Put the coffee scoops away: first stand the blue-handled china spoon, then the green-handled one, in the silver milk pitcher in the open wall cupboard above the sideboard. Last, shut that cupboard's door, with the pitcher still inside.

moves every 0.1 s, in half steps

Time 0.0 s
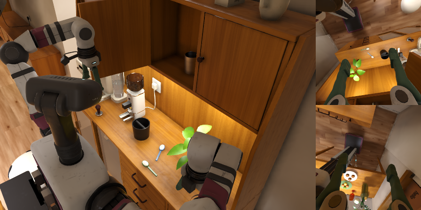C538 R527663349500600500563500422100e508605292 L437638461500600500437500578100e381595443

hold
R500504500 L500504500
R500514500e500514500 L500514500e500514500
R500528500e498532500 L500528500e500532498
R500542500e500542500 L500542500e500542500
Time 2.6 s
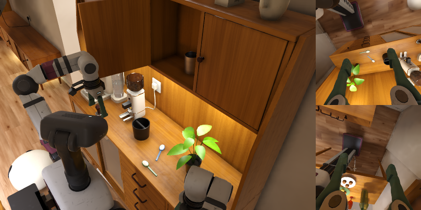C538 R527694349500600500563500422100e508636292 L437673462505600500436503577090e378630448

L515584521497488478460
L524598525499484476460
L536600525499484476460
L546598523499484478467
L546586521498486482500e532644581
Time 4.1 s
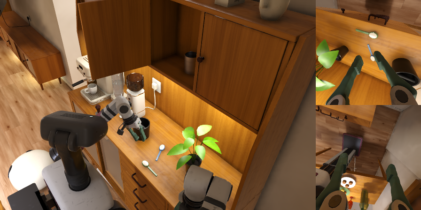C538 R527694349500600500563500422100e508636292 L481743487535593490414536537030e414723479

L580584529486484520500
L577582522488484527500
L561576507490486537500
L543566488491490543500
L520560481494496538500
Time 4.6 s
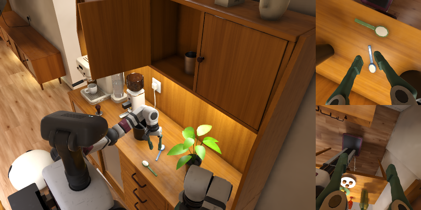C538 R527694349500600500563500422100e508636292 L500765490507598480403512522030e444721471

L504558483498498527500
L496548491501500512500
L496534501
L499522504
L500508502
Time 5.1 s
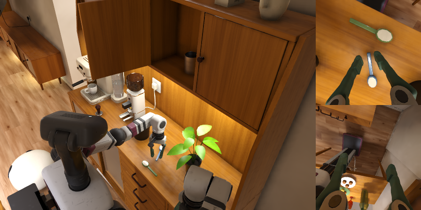C538 R526694349500600500563500422100e508636293 L500777488495598479402500522030e451718468

hold
hold
L501512504500498500500
L502524508500498500494
L504530507
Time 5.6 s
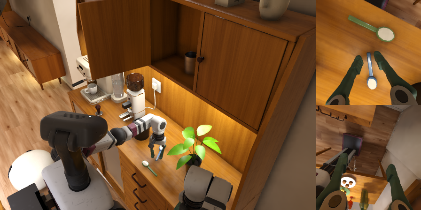C538 R527694349500600500563500422100e508636292 L501779488495598479402500521030e453717468

L503530505
L503524503
L500516502
hold
L500512500500500500490
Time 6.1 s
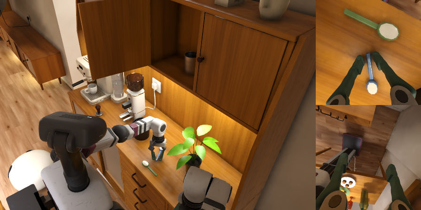C538 R526694348500600500563500422100e508636292 L501784489496598480402500521023e456712468

L500512500500500500490
L500512500500500500490
L500510500498500500492
L500510500498500500493
L500510500498500500493
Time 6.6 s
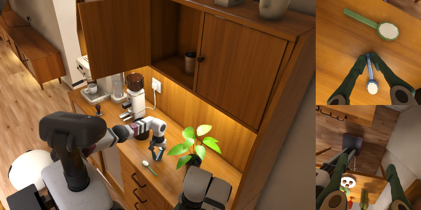C538 R526694349500600500563500422100e508636292 L501784489496598480402500521012e456713468

L500510500500500500494
L500510500500500500494
L500510500498500500495
hold
hold
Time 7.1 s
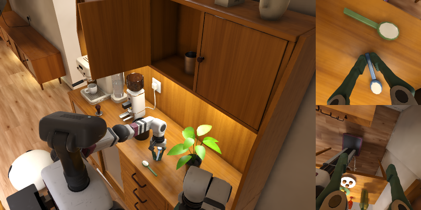C538 R526694349500600500563500422100e508636292 L501784489496598480402500521011e456712468

hold
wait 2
R503498503 L500506500e493506495
R503486503e500484500 L500494500e493498497
R503470503e500468500 L500476498e496480499
R500456502e498458500 L500456498e496468499
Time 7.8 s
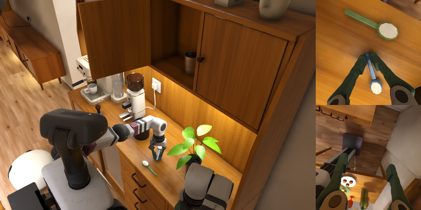C538 R527691349499600500563500422100e508633292 L501782489496598479402500521011e456710468

R498450498e496454501 L498448498e492470500
R497454497e498458500 L498454498e494468499
R498458498e500460500 L498458498e498464500
R500464502e502462500 L500462500e500460500
R500466502e502462500 L500464502e502460500
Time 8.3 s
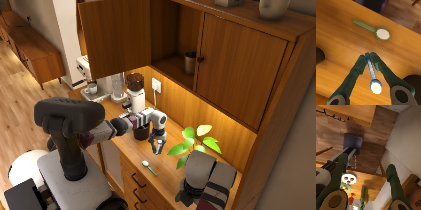C538 R526678349500600500563500422100e507621293 L501769489496598479402500521011e455700468

R500464500e502462500 L500464502e502460500
R500462498e502462500 L500464500e502460500
R500470498e506464499 L500470498e506456499
R500486500e506478499 L500484498e508466498
Le504486499
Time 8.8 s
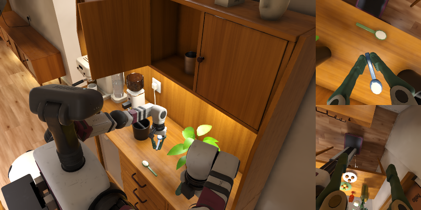C538 R526670349500600500563500422100e508612292 L501761489496598479402500521011e456689468

hold
hold
L500498502
hold
L502490502500496498500
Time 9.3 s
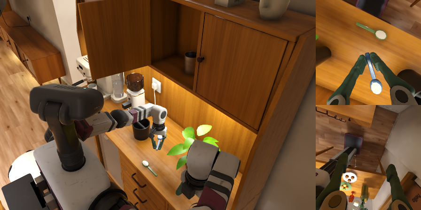C538 R527671349500600500563500422100e508612292 L501761489496598479402500521011e456689468

L508480500499492496500
L516458498496484491500
L522434499491476486500
L526408496487466480500
L529388493486460474500
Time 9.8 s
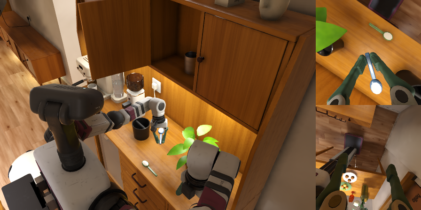C538 R527671349500600500563500422100e508612292 L505749489508597475401509505011e450693470

L529378491486458472500
L528372490485456471500
L528372490483454471500
L526372490483456469500
L525370492485456469500
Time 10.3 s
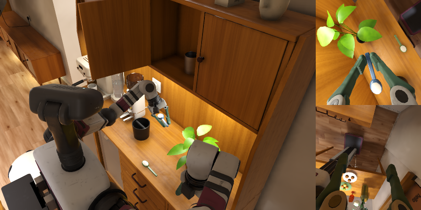C538 R527670349500600500563500422100e508612293 L514712486547585475415534459011e441692476

L523370493485456469500
L521370493484456467500
L521368495484456465500
L520366500483456463500
L519366502483456463500
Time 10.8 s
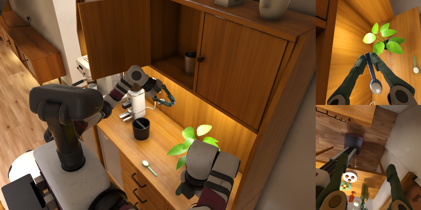C538 R527670349500600500563500422100e508612293 L519676485577563491453547425011e437684481

L516368509483458461500
L516368517482458457500
L514370528482458455500
L512370536481458453500
L510374547481460451500
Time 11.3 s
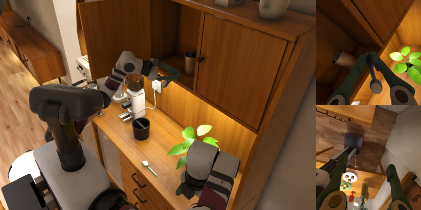C538 R527670349500600500563500422100e508612293 L523640491594529518505540408011e437673484

L511378557480464449500
L511384569482466447500
L514392579482468447500
L523406585485472450500
L537422590488476456500
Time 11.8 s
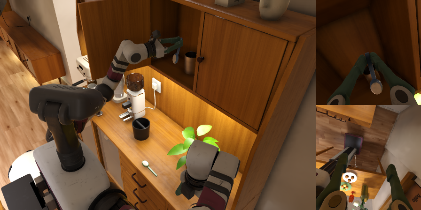C538 R527670349500600500563500422100e508612293 L526612507591493542542514410010e442663484

R500500500 L550452575491484469500
L555484555497492484500
L545502535
L527508519500498500500
L512508508
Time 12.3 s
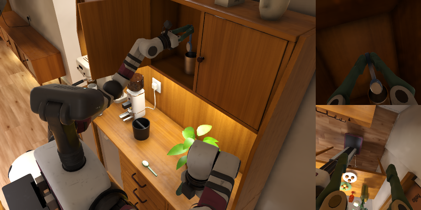C538 R527671349500600500563500422100e508612292 L539603523584479551552500414011e452656479

hold
hold
hold
L507502505
L514502509
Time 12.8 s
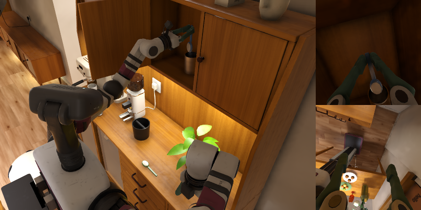C538 R526670349500600500563500422100e508612293 L540604524583479551552500415011e453656478

L521508514
L527520519
L522538516
L515556511498500502500
L510566510497500505500
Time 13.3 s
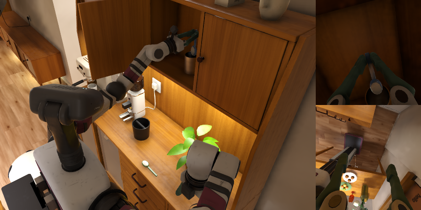C538 R527670349500600500563500422100e508612292 L545611527583480551552500415011e456657476

L508568506495500507500
L507566505494500510500
L507560503496500509500
L505546503497500507500
L502532502497500505500
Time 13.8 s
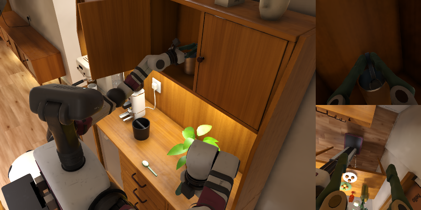C538 R526670349500600500563500422100e508612292 L547628529585488552552500415011e455666476

L502518500
L500510500
hold
hold
hold
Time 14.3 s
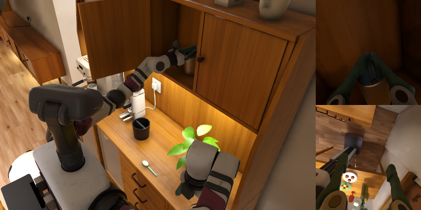C538 R526670349500600500563500422100e508612292 L548631529585489552552500415011e455667476

hold
L500502502500500500500
hold
hold
hold
L500500500
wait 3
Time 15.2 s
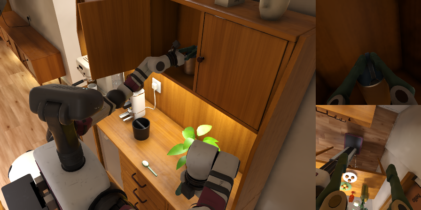C538 R526670349500600500563500422100e508612292 L548631529585489552552500415011e455667476

L500500502500500500517
hold
L500500500
hold
hold
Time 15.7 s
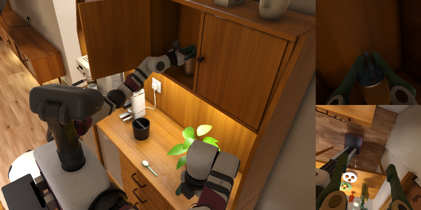C538 R527670349500600500563500422100e508612292 L548631529585489552552500415025e455667476

hold
hold
hold
L495502497
L488502494498500500500
L474498485
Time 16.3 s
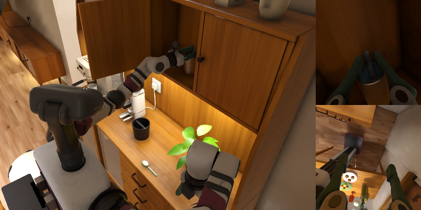C538 R527670349500600500563500422100e508612292 L547631528585489552552500415028e454668477

L455494475
L434492460500500502500
L420496444501502506500
L420518426505508515500
L428544416508512525500
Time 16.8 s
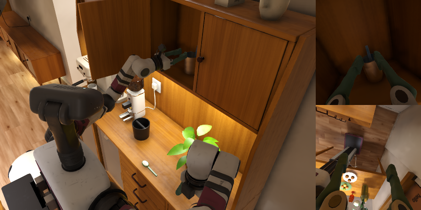C538 R526670349499600500563500422100e508612293 L529632515586493550550504414028e439678482

L444570414507516531500
L457588419506520538500
L467602427507524539500
L471610435505526542500
L473616443506528544500
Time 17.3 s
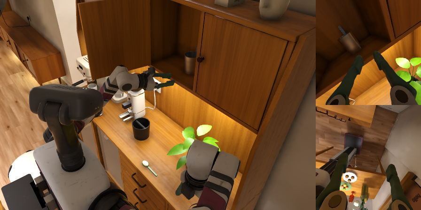C538 R527670349500600500563500422100e508612292 L517656494592520534530524407028e424687483

L473618451503528542500
L473622455503530542500
L474624459503530542500
L475624461501530541500
L473622463500530539500
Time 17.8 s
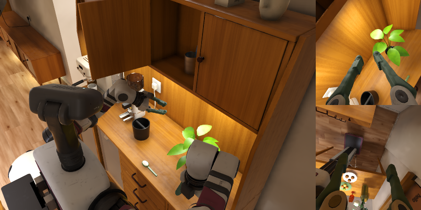C538 R526670349500600500563500422100e508612292 L510690482584553512493532406028e419700478

L470622466500530539500
L470622468500530539500
L470620468500532537500
L469620470500532537500
L471620470500530537500
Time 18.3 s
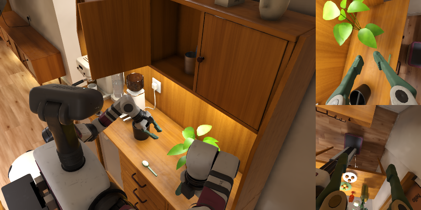C538 R526670349500600500563500422100e508612292 L501724473560579491456524413028e419712468

L473620469502530534500
L477620468501532533500
L483620469499532533500
L495618468500528529500
L507612468501526524500
